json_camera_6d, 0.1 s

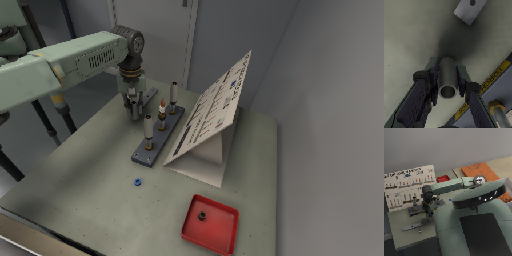R -210 -69 689, -14 69 71, 96 -7 26, 24. Base. Camera 526, 14 -69 -71
{"arm": {"position": [-0.210, -0.069, 0.689], "rotation": [-0.231, -0.722, 0.652, 0.963, -0.074, 0.259], "gripper": 0.024}, "base": [0.000, 0.000, 0.000]}

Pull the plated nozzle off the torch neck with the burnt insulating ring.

{"arm": {"position": [-0.213, -0.061, 0.699], "rotation": [-0.223, -0.723, 0.654, 0.965, -0.069, 0.253], "gripper": 0.000}, "base": [0.000, 0.000, 0.000]}
